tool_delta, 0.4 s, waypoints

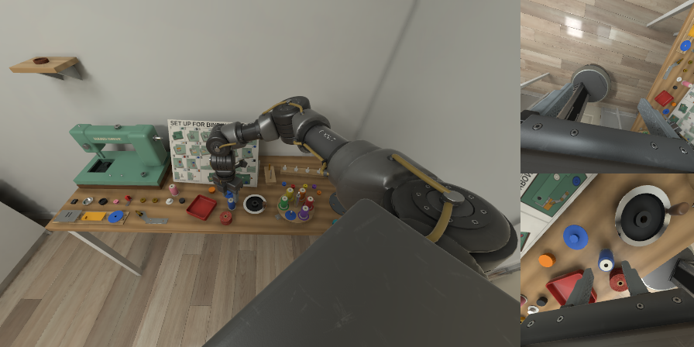R -125 657 482, 0 100 0, 86 0 -52, 48. L -425 260 0, 0 100 0, -1 0 100, 110. Base. Camera 742, 0 73 68, 100 0 0

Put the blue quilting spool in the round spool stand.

R500499538500500500500 L500500500 B500500500
